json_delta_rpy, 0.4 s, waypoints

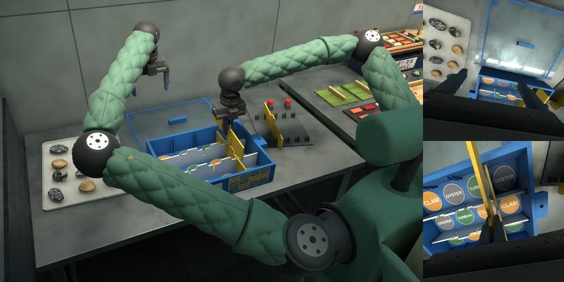R 630 172 145, 0 0 -100, -6 -100 0, 5. L 833 394 253, 0 0 -100, 0 -100 0, 110. Base. Camera -316 689 929, 71 -34 -61, -41 -91 4

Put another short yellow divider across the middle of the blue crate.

{"right": {"position": {"x": -23.1, "y": 80.8, "z": -13.1}, "rotation": {"roll": 0.3, "pitch": -0.1, "yaw": 2.7}, "grip": 0.00}, "left": {"position": {"x": 0.2, "y": 0.2, "z": 0.0}}}
